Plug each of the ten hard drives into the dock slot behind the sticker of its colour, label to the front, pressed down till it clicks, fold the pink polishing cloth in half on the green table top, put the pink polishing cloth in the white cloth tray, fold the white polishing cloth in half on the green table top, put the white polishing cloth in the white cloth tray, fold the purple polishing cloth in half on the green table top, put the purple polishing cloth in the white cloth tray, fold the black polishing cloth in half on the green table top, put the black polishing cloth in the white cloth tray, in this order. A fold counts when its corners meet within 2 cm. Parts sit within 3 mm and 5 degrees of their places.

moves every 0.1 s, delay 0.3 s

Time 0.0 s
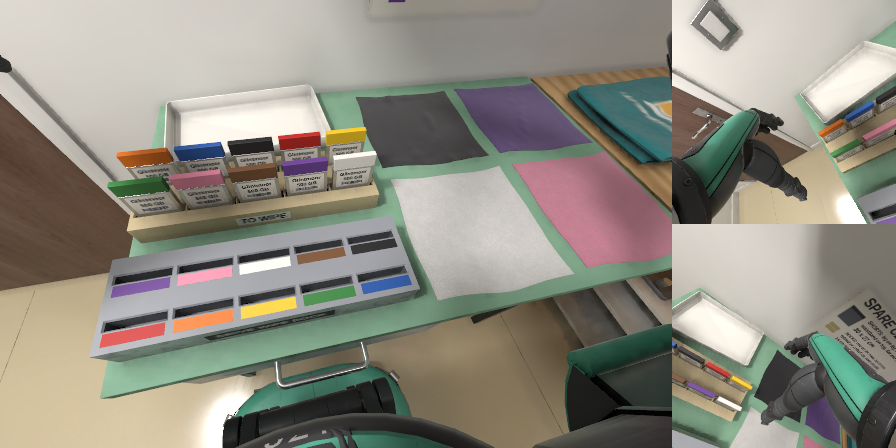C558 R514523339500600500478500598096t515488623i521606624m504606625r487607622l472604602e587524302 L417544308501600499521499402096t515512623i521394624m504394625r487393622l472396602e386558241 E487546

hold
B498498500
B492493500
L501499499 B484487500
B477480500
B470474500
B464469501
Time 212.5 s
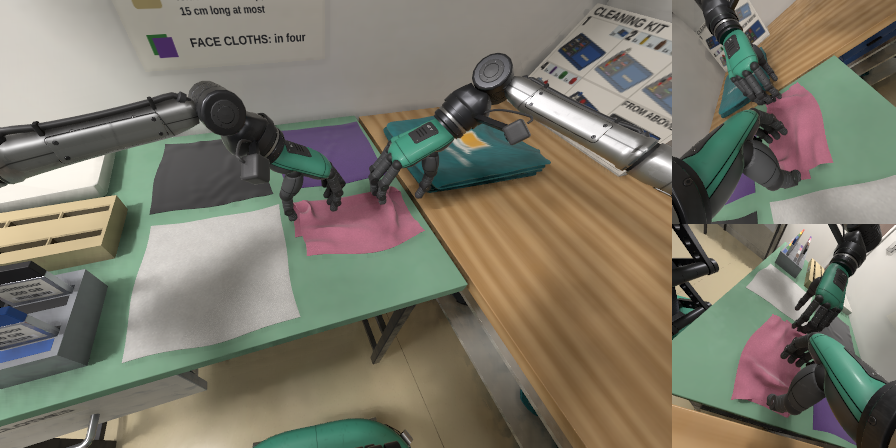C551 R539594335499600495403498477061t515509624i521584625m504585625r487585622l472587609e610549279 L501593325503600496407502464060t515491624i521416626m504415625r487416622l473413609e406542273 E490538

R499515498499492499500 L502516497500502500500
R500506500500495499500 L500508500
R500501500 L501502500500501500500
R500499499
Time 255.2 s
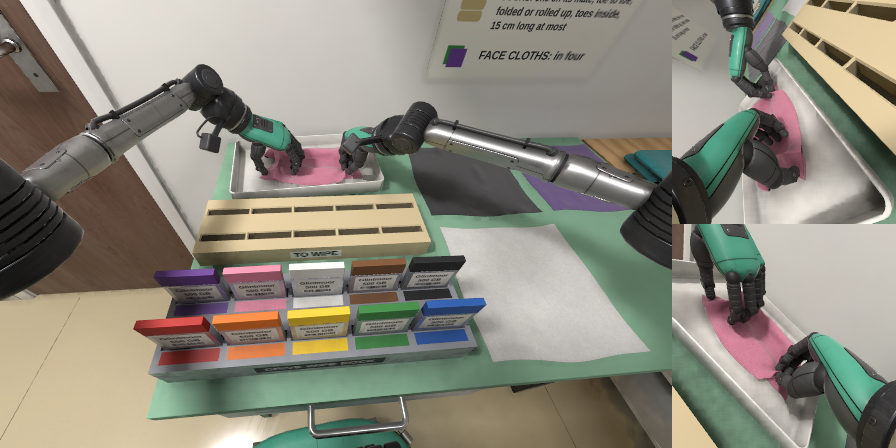C551 R515603374486598513456482588002t515540624i521557625m504557625r487557621l472559609e596549290 L476603371501598517401503489050t515486624i521420626m504421626r487420622l472418609e431548283 E490538

R503500502500487500500t499491501
R502500502500487500500t499489501i500504500m500504500r500505500l500504500
R502500503500487500500t498491500m500503500 Li500501499
R502500502500487500500t498490500i500504500m500504500r500504500l500504500
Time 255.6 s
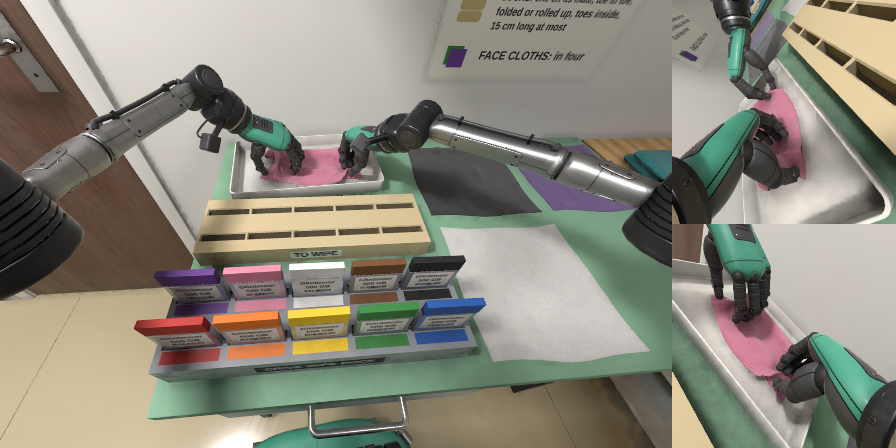C551 R515602374484598510443482580015t516531624i521561625m504561625r487562621l472564609e596549291 L476603371501598517401503489050t515486624i521420626m504421626r487420622l472418609e431548284 E490538

R501500501500487500500m500503500 Li500502500
R501500501500487500500t498492500i500504500m500504500r500504500l500504500
R501501501500487500500t498493500i500505500m500505500r500504500l500505500
R502501501500487500500t498494500r500504500 Li500501500
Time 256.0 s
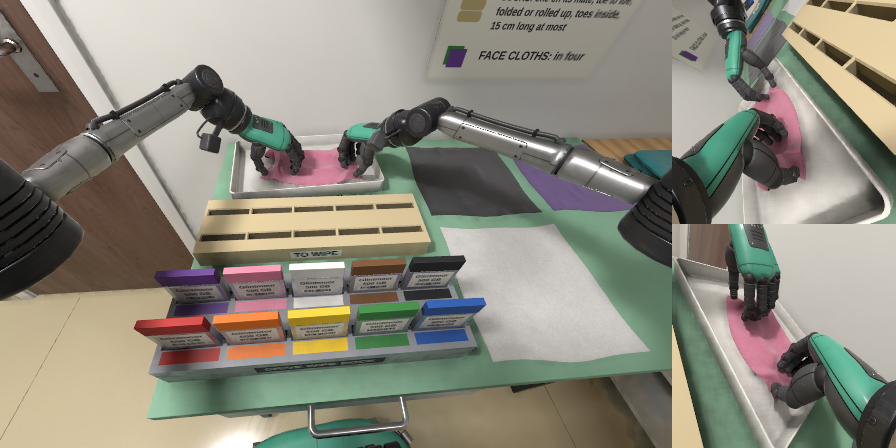C551 R516602375483598508430482570026t516524624i521565625m504565625r487566621l472568609e595550291 L476603371501598517401502489050t515485624i521421625m504421626r487420622l472418609e431548284 E490538

R501500501500488500500
R501500501500492500500m500501500
Rt500502500i500498500m500499500r500496500l500496500
R501501500t500509499i500496499m500498499r500494500l500494500
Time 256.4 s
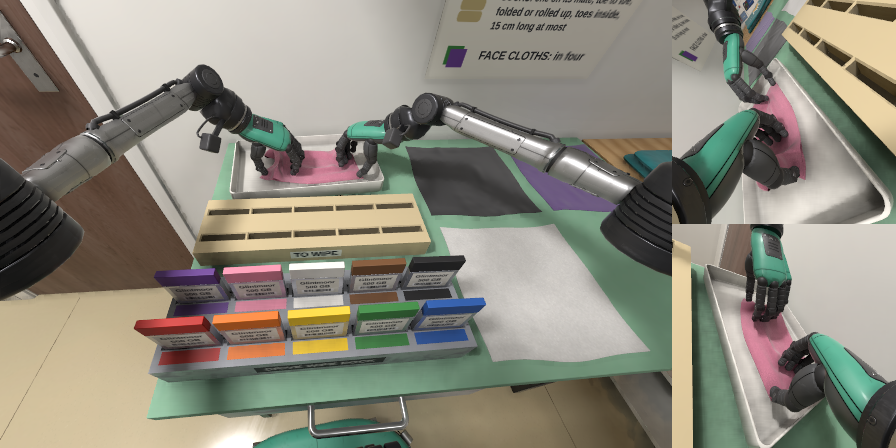C551 R516602375481598504418482554037t515519624i521570625m504570625r487571621l472573609e592552293 L476603371501598517401502489050t515485624i521421625m504421626r487420622l472418609e431548284 E490538

Rt501513499i500494499m500497499
Rt500510499r500497500
Rt499497501i500504501m500502501r500506500l500506500 Lt500501500
Rm500503501
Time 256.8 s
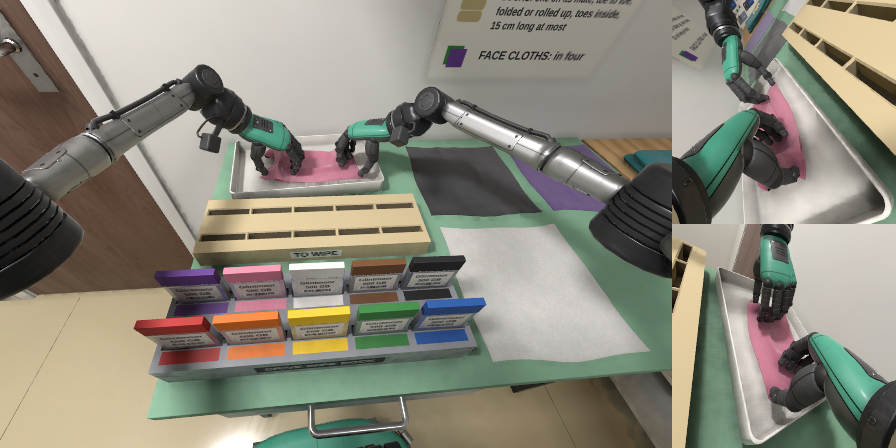C551 R516602375481598503416482552030t515523623i521568625m504569625r487567621l472568609e591552293 L476603371501598517401502489050t515486624i521421625m504421626r487420622l472418609e431548284 E490538

Rr500505500
Rt500495501
hold
Rt500496501 Lt500502500i500499500m500499500r500498500l500498500
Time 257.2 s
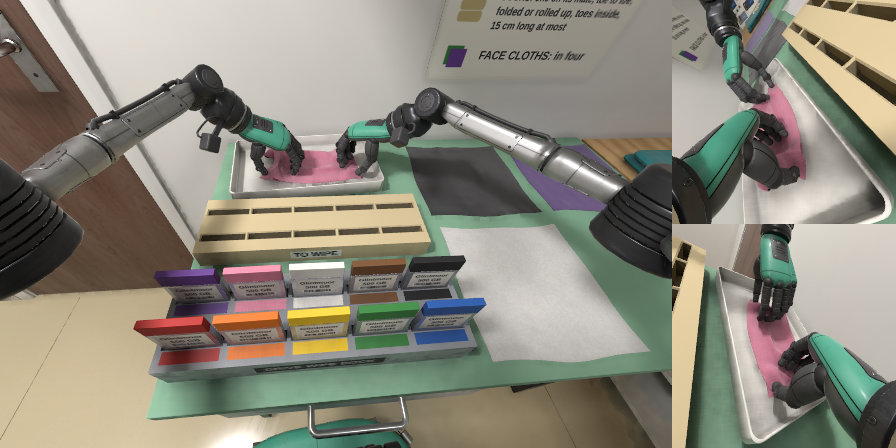C551 R516602375481598503416482552029t515525624i521570625m504570625r487571621l472573610e591552293 L476603371501598517401502489050t515486624i521421625m504421626r487420622l472418609e431548283 E490538

L499500499500499500500
L498500498500497499500t500502500i500499500m500498500
Rt500496500 L498500498500495499500t500503500i500497500m500498500r500498500l500499500
L498500498501494499500t500502500r500499500
L498499497501495499500t500504500i500496500m500497500r500497500l500498500
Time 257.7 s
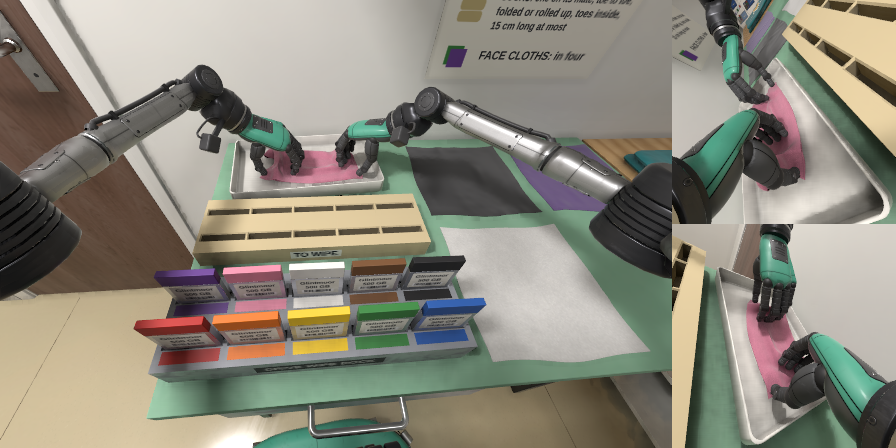C551 R516602375481598503416482552032t515524624i521570626m504571625r487572621l472574609e591552293 L475603371501598517401503486053t515487624i521419625m504419625r487418622l472416609e429548283 E490538

L498499497500495499500t500502500i500498500m500498500r500499500
L498499498500495499500t501505500i500497500m500497500r500497500l500497500
L497500498500495499500t501502500
L498500498500496499500t500501500i500499500
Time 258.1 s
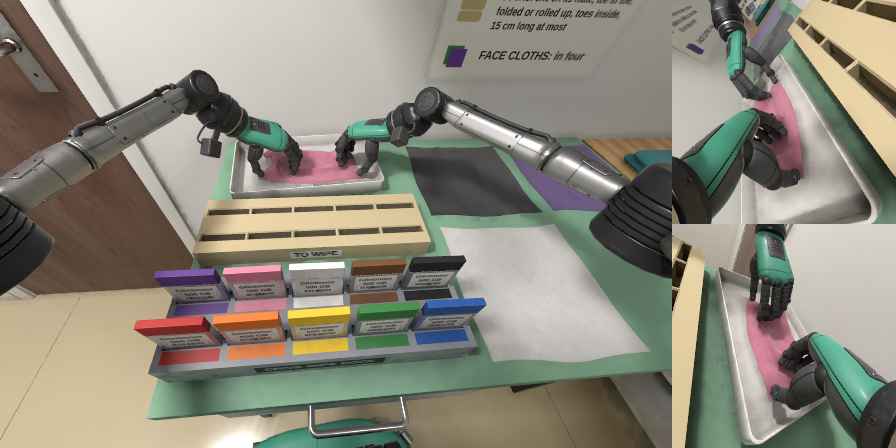C551 R516602375481598503416482552033t515523624i521570626m504571625r487572621l472574609e591552293 L474603370501598518402504480059t515490624i521416625m504417625r487416622l472414609e424549281 E490538

L499500499
Rt500497501
hold
hold
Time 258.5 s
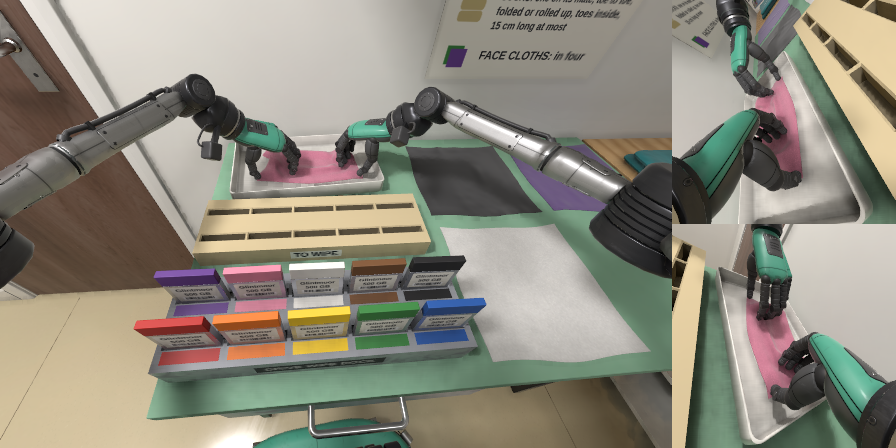C551 R516602375481598503416482552033t515523624i521570626m504571625r487572621l472574609e591552293 L474603369500598518403505474063t515492624i521414625m504415625r487414622l472412609e421550280 E490538

R500498500 L500496500
R500494500 L500492500
R500487500 L500484500
R500479499t500501500 L500477499e495487500
R500472497500503499500e507484500 L499470496499494499500e487483497
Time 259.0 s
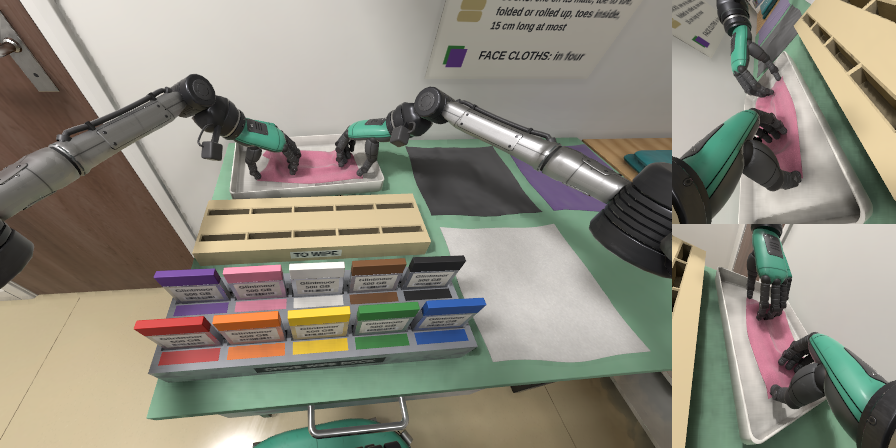C551 R516601375481598503416483552035t515521625i521570626m504571625r487572621l472574609e591552293 L474601369501598518403505474063t515492624i521414625m504415625r487414622l472412609e420549280 E490538

R499467494499506498500i500502500m500501500r500501500l500501500e509479499 L497466491498486498500t500498500i500502500m500502500r500502500l500502500
R498466487498508498500t500495499i500507500m500507500r500507500l500507500 L494465485497482497500t500496500m500501500l500503500
R497467481498509498500t500489499i500512500m500512500r500512500l501509500 L492467478497481497500t500498500m500501500r500501500l500501500
R497472475498509498500 L490474473497481497500t500497500i500502500m500501500r500501500l500501500
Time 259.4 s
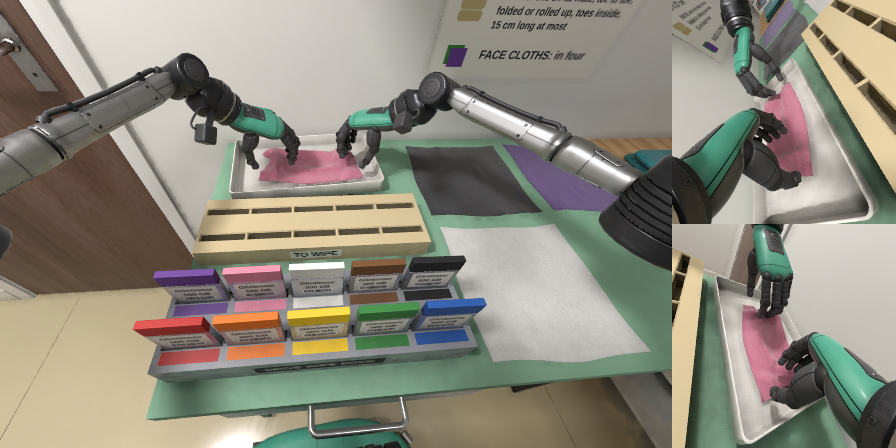C551 R516593374482598503418483554034t515521625i521570626m504571625r487572621l472574609e594546292 L473592368500599517405505469063t515492624i521414625m504415625r487414622l472412609e415543278 E490538

R496475472498509498500t500494500l500506500 L489478469497480497500t500499500i500501500
R496479469498509498500 L488481467496480496500
R496480467498509498500 L487481466496481496500t500501500
R496481467498508498500 L487482466496481497500l500499500
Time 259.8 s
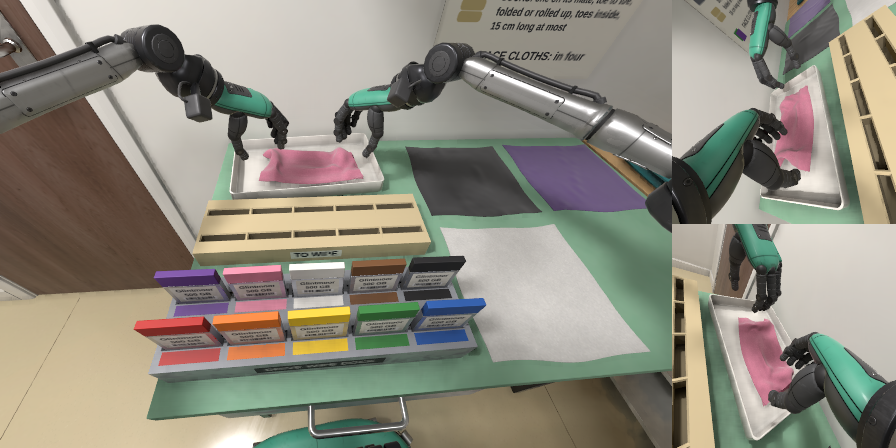C551 R515580366485599503425487565055t515512624i521582626m504582625r487583621l473583610e600540289 L469580359499599513417507444057t515489624i521417625m504416626r487416622l472415609e401537270 E490538

R496481467498508498500 L488481467496481497500e479484474
R496481468498509498500 L488481468496481497500e483486477
R496481469497509498500e504487496 L488481468496481497500e484490477
R496485473497509498500 L489485471496481497500e487492479
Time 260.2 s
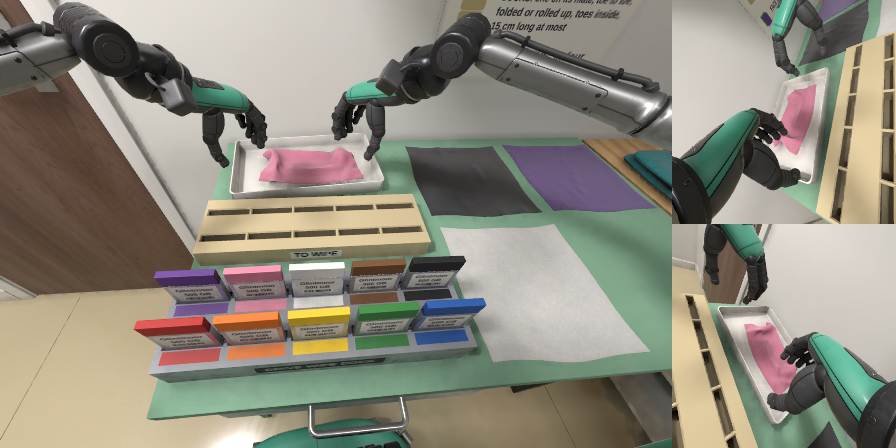C551 R514572353489599503433491574057t515510624i521583626m504583625r487584621l472586610e605536285 L464572346501600509436507423057t515489624i521417625m504417626r487416622l472414609e390531259 E490538

R496486477498508498500 L490485476496481497500e491492484
R497491483498508497500 L493490482496481497500e495493490
R499494489497508497500 L496493488496481498500e499497498
R499496495498506498500 L498496495497487499500e501496501
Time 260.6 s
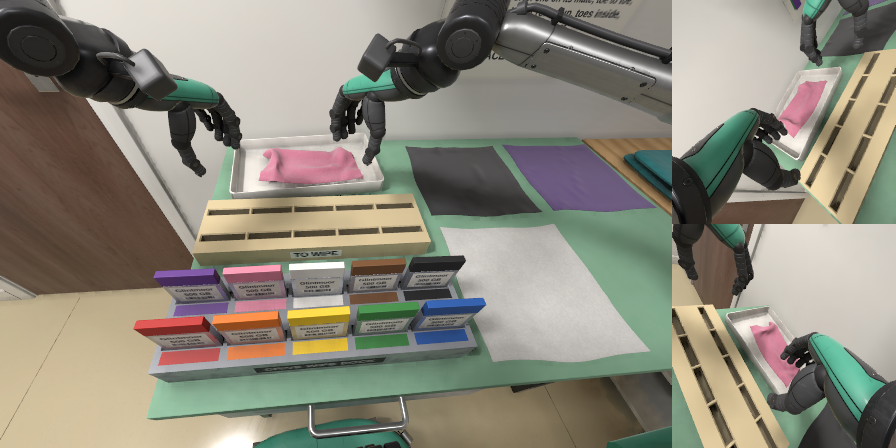C551 R512565342491600501444494582057t515510624i521583626m504583625r487584621l472586610e606531284 L459565333503600505460506409057t515489624i521417625m504417626r487416622l473414609e385528250 E490538

hold
L500499500500499500500
hold
hold
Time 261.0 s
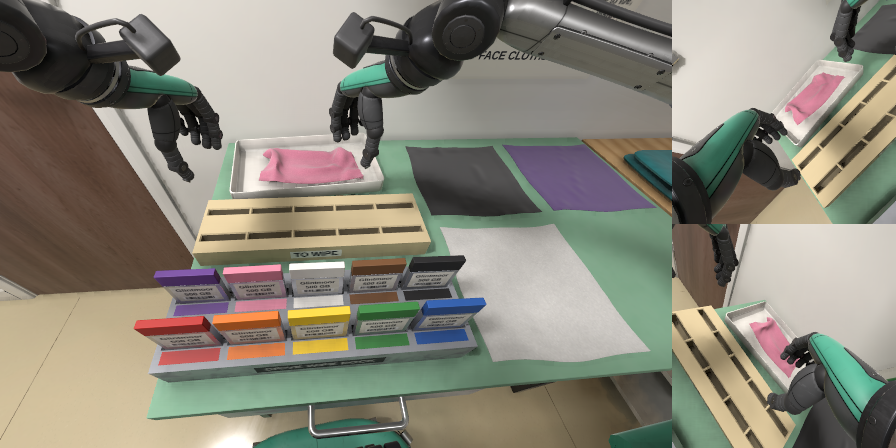C551 R512563337495600499452498588057t515510624i521583626m504583625r487584621l472586610e605529285 L457563329505600501481502402057t515489624i521417625m504417626r487416622l473414609e384526249 E490538

hold
B499498500
B496494499
B492489498
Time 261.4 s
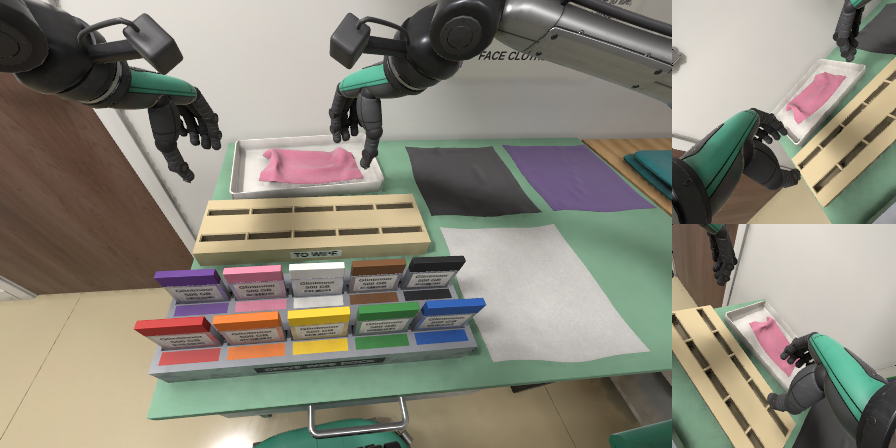C551 R512563337495600499452498587057t515510624i521583626m504583625r487584621l472586610e605529285 L457563329505600501481502402057t515489624i521417625m504417626r487416622l473414609e384526249 E490538

B488483497
B485477497
B482472496
B479468495
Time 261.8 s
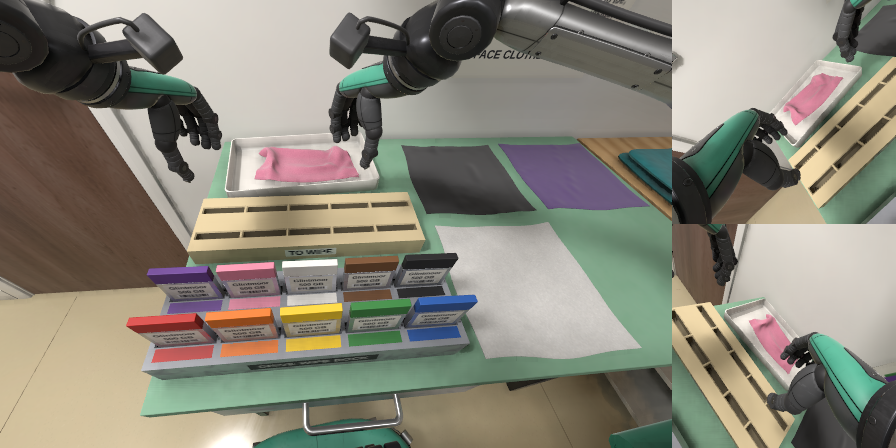C551 R512563337495600499451498587057t515510624i521583626m504583625r487584621l472586610e604529286 L457563329506600501481502402057t515489624i521417625m504417626r487416622l473414609e383526249 E490538

B476464494
B474461494
L501499499 B471457494
B469454493
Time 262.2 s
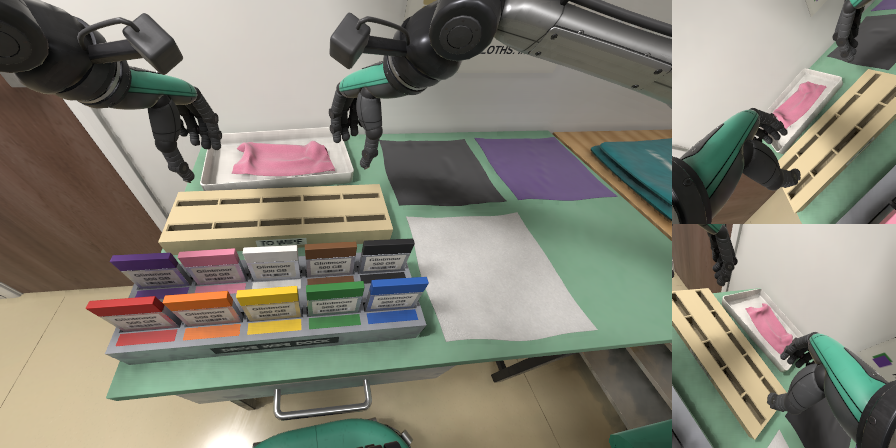C551 R512563337495600499451498587057t515510624i521583626m504583625r487584621l472586610e605529285 L457563329505600501481502402057t515489624i521417625m504417626r487416622l473414609e385526249 E490538

B468452492
B468451492
B467450493
B466450492
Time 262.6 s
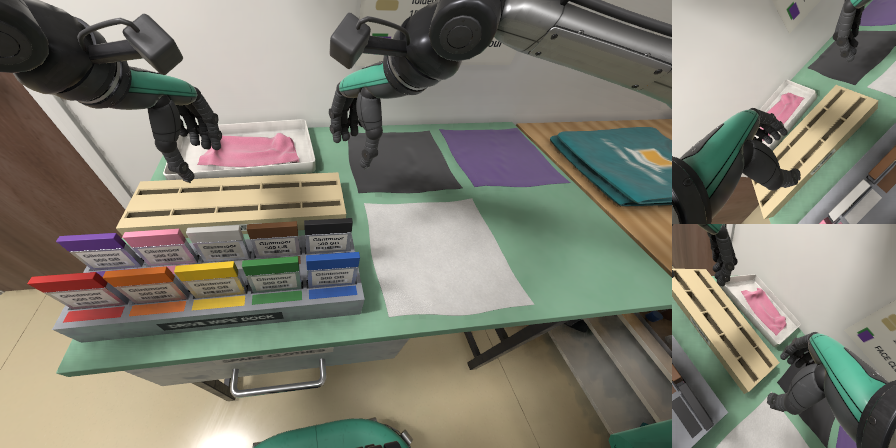C551 R512563337495600499451498587057t515510624i521583626m504583625r487584621l472586610e605529285 L457563329505600501481502402057t515489624i521417625m504417626r487416622l473414609e384526249 E490538

B466450492
B467451492
B468453493
B470455493
